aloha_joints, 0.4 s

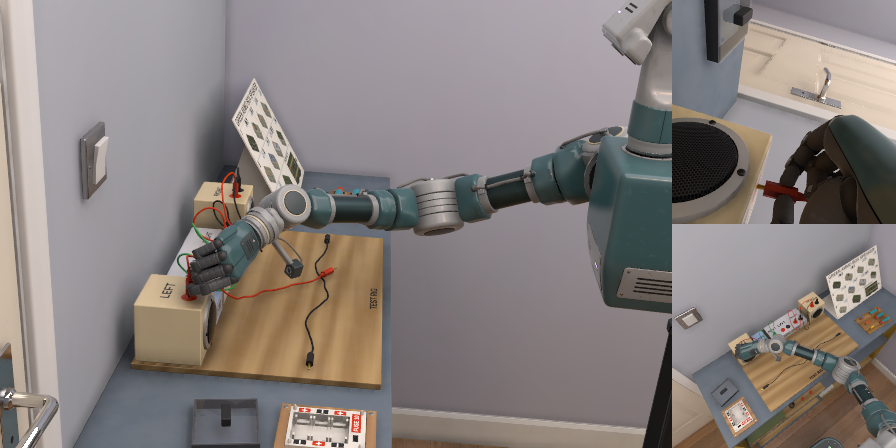R joints 61 18 -57 69 92 -32 -109, 739 88 136, 86 31 -41, -30 95 8, 0, tips 16 35 106, 19 56 108, 6 45 63, -10 43 56, -22 42 51. Torso joints 651. Base. Camera 378 1306 776, 10 -92 -38, -99 -13 6
[1.062, 0.323, -0.987, 1.208, 1.600, -0.557, -1.895, 0.00, 0.016, 0.035, 0.106, 0.019, 0.056, 0.108, 0.006, 0.045, 0.063, -0.010, 0.043, 0.056, -0.022, 0.042, 0.051, 0.651, 0.000, 0.000, 0.000]

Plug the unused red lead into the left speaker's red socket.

[1.065, 0.321, -0.987, 1.209, 1.597, -0.559, -1.887, 0.03, 0.017, 0.033, 0.106, 0.019, 0.058, 0.108, 0.006, 0.045, 0.063, -0.011, 0.043, 0.055, -0.021, 0.042, 0.051, 0.651, 0.000, 0.000, 0.000]
